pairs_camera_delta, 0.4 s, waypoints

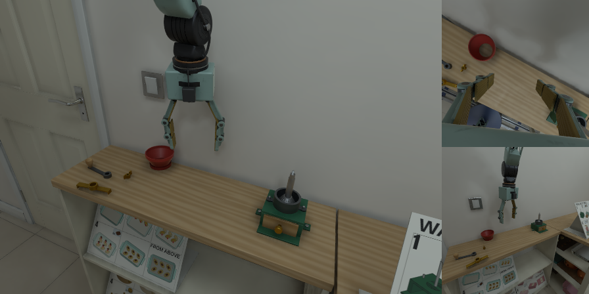R -81 -13 793, -2 80 60, 100 4 -2, 124. Camera 1395, 5 -87 -49

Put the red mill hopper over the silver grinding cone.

position x=-129 y=+4 z=+97 rotation rx=+4.4 ry=+2.2 rz=+2.6
